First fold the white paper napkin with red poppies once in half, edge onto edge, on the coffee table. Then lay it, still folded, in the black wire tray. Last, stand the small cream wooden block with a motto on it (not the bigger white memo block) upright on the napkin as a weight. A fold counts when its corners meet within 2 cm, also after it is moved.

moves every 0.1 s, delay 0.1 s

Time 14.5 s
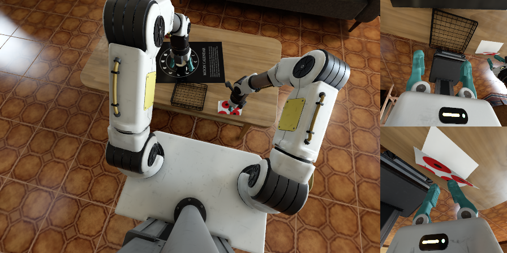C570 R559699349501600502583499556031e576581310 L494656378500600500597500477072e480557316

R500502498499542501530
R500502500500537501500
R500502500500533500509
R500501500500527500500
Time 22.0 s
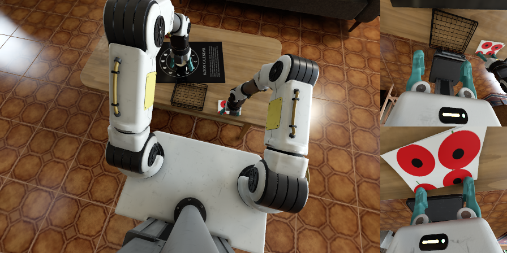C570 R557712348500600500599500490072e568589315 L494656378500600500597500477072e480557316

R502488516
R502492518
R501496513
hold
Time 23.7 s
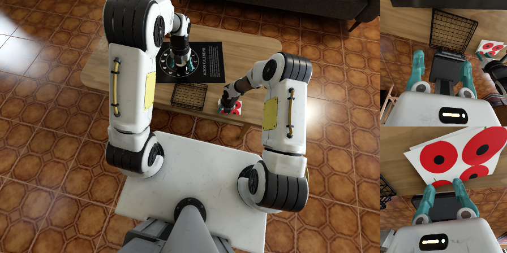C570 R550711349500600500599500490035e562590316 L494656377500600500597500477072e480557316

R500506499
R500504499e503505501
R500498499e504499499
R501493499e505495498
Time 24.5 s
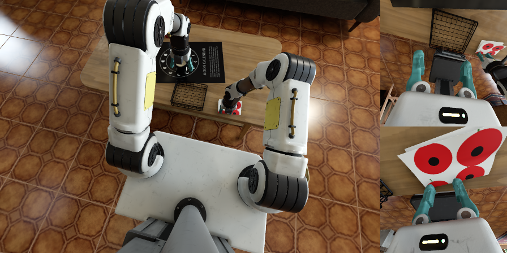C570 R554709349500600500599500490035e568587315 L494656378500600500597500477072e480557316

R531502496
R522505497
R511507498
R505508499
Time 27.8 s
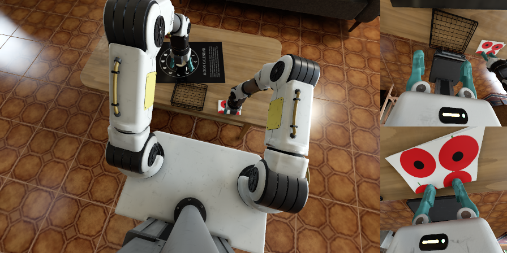C570 R558711349500600500599500490059e568588315 L494656377500600500597500477072e480557316

R501492514
R502498516
R502504514
R502508509
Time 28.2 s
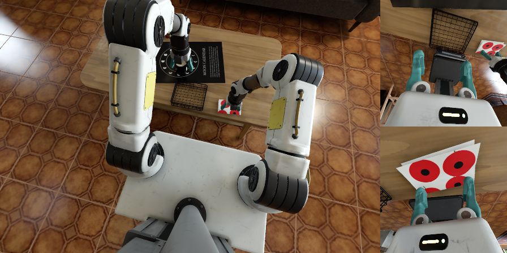C570 R558709354500600500599500490072e570590315 L494656377500600500597500477072e480557316

R501510505
R500511500
R499508493501502500500
R498503485501505500500e499496499
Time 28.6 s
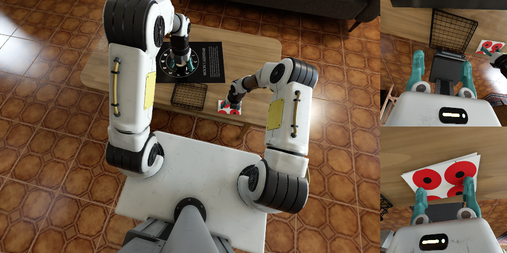C570 R558713356500600500599500489072e569594316 L494656377500600500597500477072e480557316

R497501478500508500500
R497501474500509500500
R497501476500508500500
R497499480500506500500
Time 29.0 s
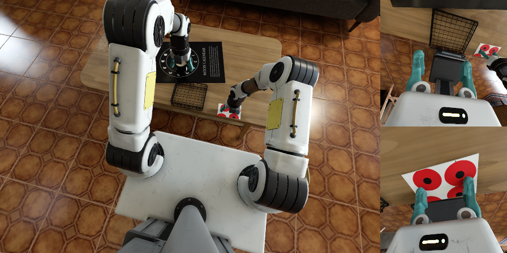C570 R558713348500600501598500480072e567589316 L494656378500600500597500477072e480557316

R498493488499504500500
R499485494
R500479499
R500480499
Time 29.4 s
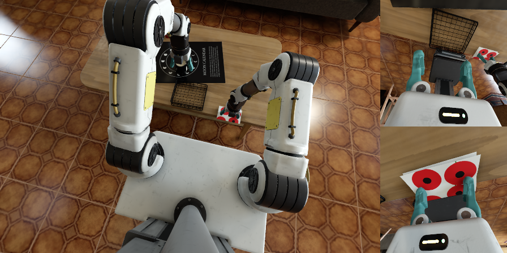C570 R557709344500600500597500475072e566584314 L494656377500600500597500477072e480557316

R500487499
hold
hold
hold
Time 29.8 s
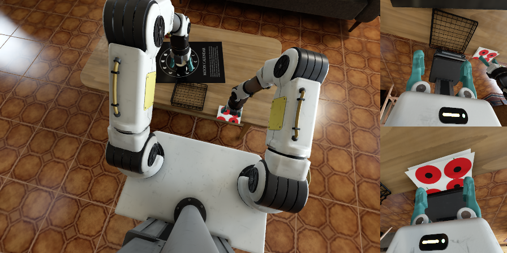C570 R557705344500600500597500475072e567582313 L494656378500600500597500477072e480557316

R500499500
R500499499502499501500 L497500500500502500500
R499499498504496502500 L490503501500505500500
R499499495507492503495 L480508502500510500500
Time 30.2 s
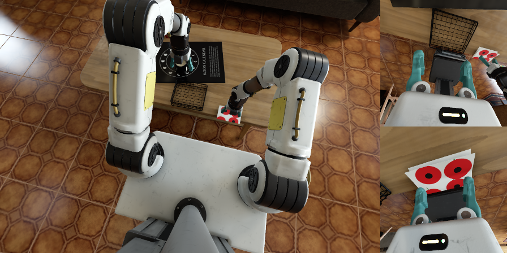C570 R557705344499600501597501476072e567581313 L494656378500600500597500475072e479557317

R498499493510489504500 L468513504500516500500
R497500491514484506489 L458518506500521500500
R496499488517480508500 L449521507500526500500
R495499485521475509485 L444523508501528500500
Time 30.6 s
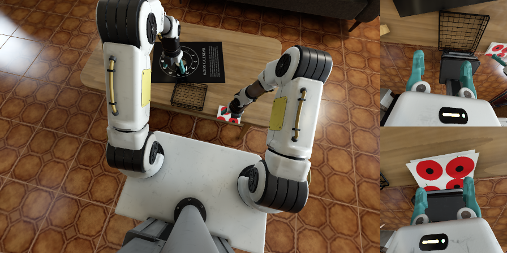C570 R556705342492599515599509494062e566579312 L481662380500600500589500455072e472560321

R494498482525471511500 L441524508501530500500
R494498481529467512492 L441524509501530500497
R494498480530466513500 L441524509500530500500
R495500483529470502500 L442524509500530500496
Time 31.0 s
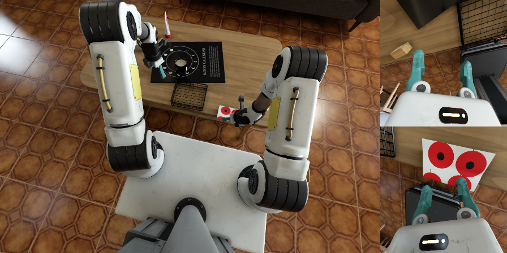C570 R554705335468587538591518536045e567583313 L459671383501600500565500424072e459567326

R497505491526479484500 L442524508500530500500
R499509498524488467497 L441525508501530500500
R501510502524493459500 L441524508501530500500
R504510503524494457500e430532505 L445523508501528501500
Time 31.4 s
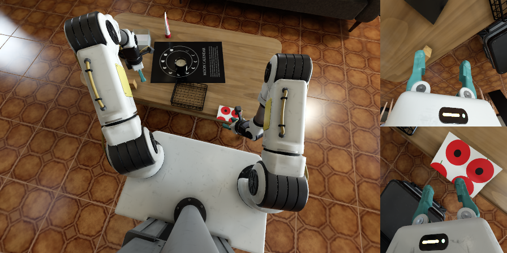C570 R553707332474578557578482560042e555591317 L437681386501600499531499405068e444578329

R504509503524494457500 L451520507501525501500
R502508503523494458497 L461516506501520501500
R501507501522495461500 L472510504501515500500
R501506500520496466500 L484505503501509501500
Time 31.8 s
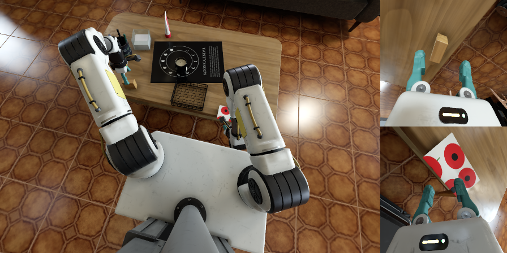C570 R555710334507562578547429553039e533607315 L419689389501600500500500400068e436589329

R500505500517497471500 L493502501
R500504502514497477500 L498500500500501501500
R501503506510498483500
R503503511506499490497
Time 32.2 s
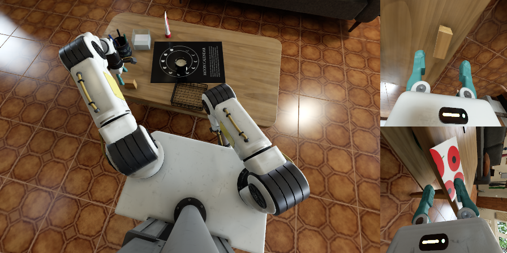C570 R555712335521539590514408537039e525620311 L416690389500600500494500400068e435591329

R504502515503500496500
R504501514
R502500508
hold
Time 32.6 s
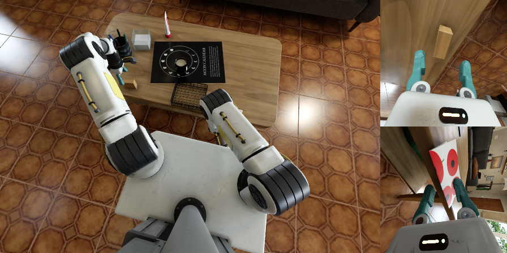C570 R556713340523534591508406533036e525621311 L416690390500600500494500400068e435591329

hold
hold
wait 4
L501497499
hold
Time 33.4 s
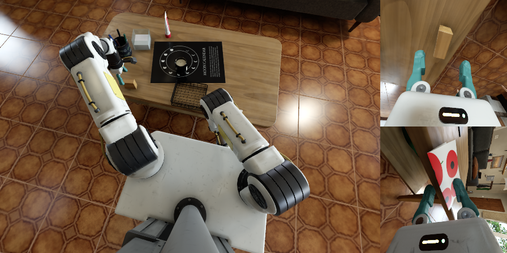C570 R556713340523534591508406533036e525621311 L416690389500600500494500400068e435590329

hold
hold
R500499499500500500464
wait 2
R501500500
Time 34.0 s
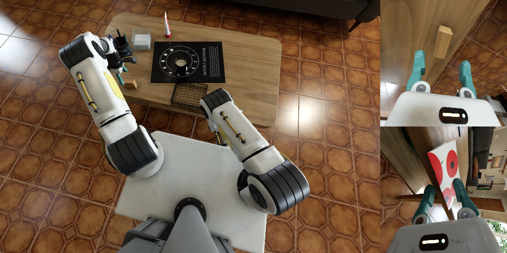C570 R556713340523534591508406533028e525621311 L416689389500600500494500400068e435590329

hold
hold
R500498499
R500493499
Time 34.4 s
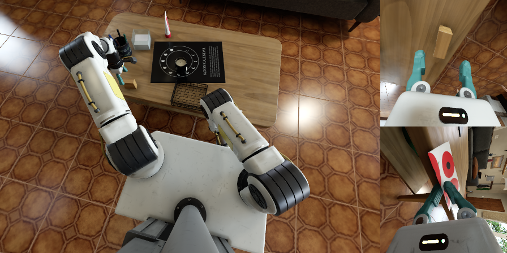C570 R556713340523534591508406533002e525621311 L416689389500600500494500400068e435590329

R500486500
R500477504
R500471508
R501470516
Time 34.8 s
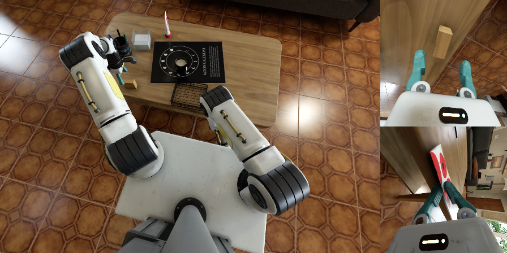C570 R556707341523535591508406534002e524613312 L416689389500600500494500400068e435590329

R501473522
R501479522
R500485516
R501492509
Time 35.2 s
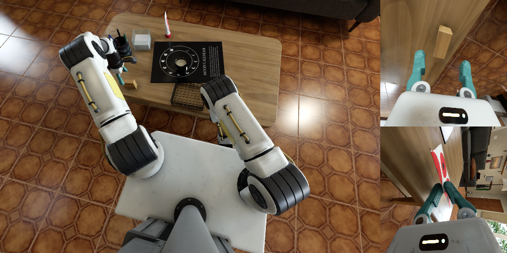C570 R556698348523535591508406534002e525604312 L416689389500600500494500400068e435590329

hold
hold
R500499499
hold
R496498501
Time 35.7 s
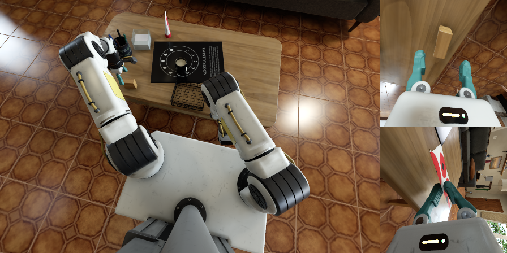C570 R556697350523534591508406533002e525603312 L416689389500600500494500400068e435590329

R490496504
R479493509
R469490514500499500500
R460489518
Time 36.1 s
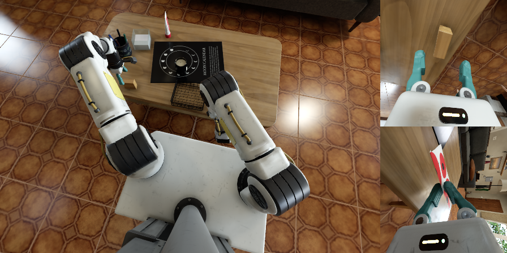C570 R549694353523534591508406533002e523599311 L416689389500600500494500400068e435590329

R453490521499498500500
R450493522497498501500
R448496523496498501500
R448499523495499502500
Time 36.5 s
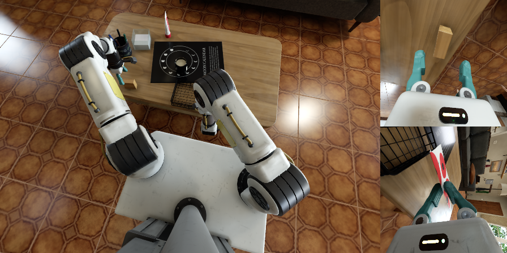C570 R531692362521537590508407537002e519594307 L417689389500600500494500400068e435590329

R449500523494499502500
R450500522494499502500
R453499521495498501500
R460500517496498501500
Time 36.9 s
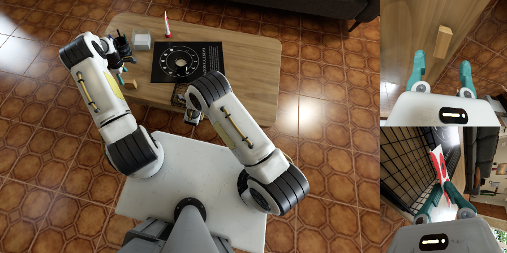C570 R512692370519544588509410543002e516594305 L417689389500600500494500400068e435590329

R470499513497499501500
R481499507498499501500
R492499503
hold
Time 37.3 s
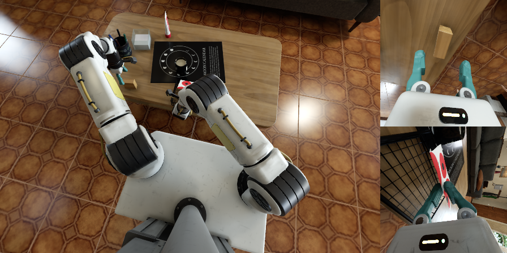C570 R503692374518547587509412546002e515596305 L417689389500600500494500400068e435590329

R501499500500500500500
R501499499
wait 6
R501503499497500501500
R501508499494500501500
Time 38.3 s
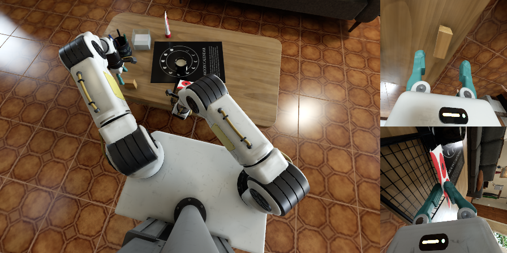C570 R503692374518547586509412546002e515596305 L417689389500600500494500400068e435590329

R501514500490500502500
R500518499487500503500
R500516499488500503500
R500513499490500503515
